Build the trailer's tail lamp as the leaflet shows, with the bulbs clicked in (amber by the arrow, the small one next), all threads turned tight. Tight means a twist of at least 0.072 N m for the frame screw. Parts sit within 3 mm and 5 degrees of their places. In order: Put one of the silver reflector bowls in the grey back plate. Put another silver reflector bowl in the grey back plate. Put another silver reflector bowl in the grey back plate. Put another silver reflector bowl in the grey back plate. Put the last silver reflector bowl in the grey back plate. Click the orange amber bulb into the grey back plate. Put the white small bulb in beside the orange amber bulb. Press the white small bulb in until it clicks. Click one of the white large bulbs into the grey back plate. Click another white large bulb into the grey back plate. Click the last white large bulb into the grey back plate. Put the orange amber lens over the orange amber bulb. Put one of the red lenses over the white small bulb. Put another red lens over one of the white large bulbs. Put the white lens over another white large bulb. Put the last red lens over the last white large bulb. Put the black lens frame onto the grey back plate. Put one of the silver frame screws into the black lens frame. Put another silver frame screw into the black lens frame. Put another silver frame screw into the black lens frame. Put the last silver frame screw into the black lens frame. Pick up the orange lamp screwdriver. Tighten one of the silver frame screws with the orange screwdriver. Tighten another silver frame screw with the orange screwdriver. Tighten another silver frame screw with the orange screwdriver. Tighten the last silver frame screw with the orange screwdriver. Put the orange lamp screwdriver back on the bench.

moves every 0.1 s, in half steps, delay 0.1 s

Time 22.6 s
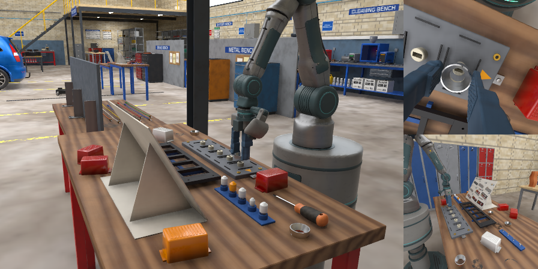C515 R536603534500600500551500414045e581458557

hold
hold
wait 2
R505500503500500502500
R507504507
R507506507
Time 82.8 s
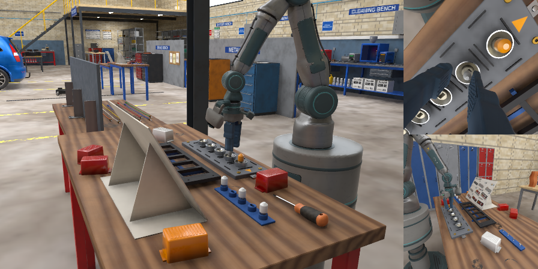C515 R525601556499600499444498417031e579458565

R508510509
R505512503
R504510501
R504510499
R502510500
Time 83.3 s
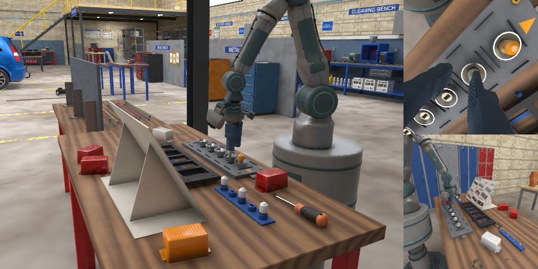C515 R527602558500600500444500417031e578458565

R502508500
R502502502
R502496502
R502494500
hold
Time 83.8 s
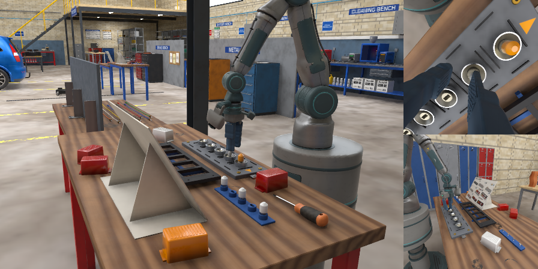C515 R527602558500600500444500417031e578458565

hold
hold
R502474498
R500452490
R494438458
R489444423
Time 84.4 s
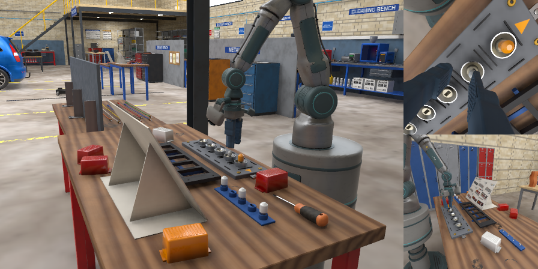C515 R526598557500600500444500417031e583457566

R481460392
R478476376
R477490370
R479496370
R479500372
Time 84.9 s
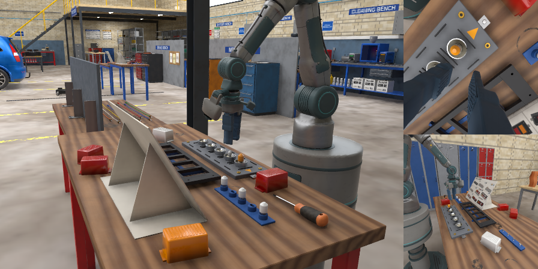C515 R521589528500600502444501417031e581458556

R479502372
R480506376
R482512385
R484522405
R488530427
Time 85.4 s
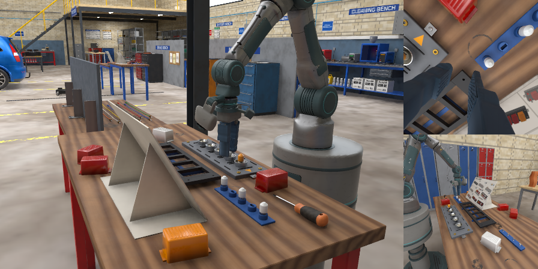C515 R516590500500600502444501417031e573463543

R492534457
R496532480
R501522496
hold
R500500502498500500500
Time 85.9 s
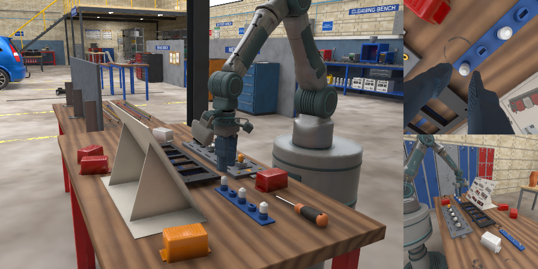C515 R514598489500600501444501417031e567469535

hold
R500498502
hold
hold
R503496504
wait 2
